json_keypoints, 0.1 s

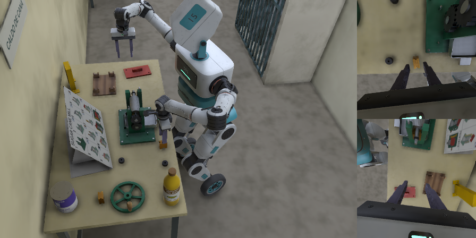R 359 -331 1085, 0 0 -100, 93 -36 0, 62. L 380 173 883, 0 0 -100, -24 -97 0, 47. Base. Camera 919 1160 2251, -36 -57 -73, -86 50 4
{"right": {"points": [359.0, -331.0, 1205.1, 321.2, -316.0, 1085.1, 397.3, -345.2, 1085.2]}, "left": {"points": [380.5, 172.4, 1003.4, 371.7, 140.0, 883.3, 388.1, 205.4, 883.4]}, "base": [0.0, 0.0, 0.000]}

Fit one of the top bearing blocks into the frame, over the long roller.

{"right": {"points": [359.1, -330.9, 1205.2, 321.3, -315.9, 1085.2, 397.4, -345.1, 1085.3]}, "left": {"points": [381.2, 172.9, 984.7, 372.5, 140.5, 864.6, 388.9, 205.9, 864.7]}}
